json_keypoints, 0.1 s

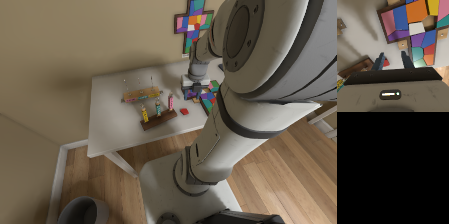R 357 -105 53, 0 0 -100, -21 -98 0, 48. Camera -8 128 527, 54 -18 -82, -31 -95 0
{"arm": {"points": [356.1, -105.2, 173.1, 363.9, -72.3, 53.0, 349.3, -138.6, 53.1]}}

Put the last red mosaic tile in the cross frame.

{"arm": {"points": [344.6, -93.2, 172.7, 338.8, -59.8, 52.7, 351.3, -126.6, 52.7]}}
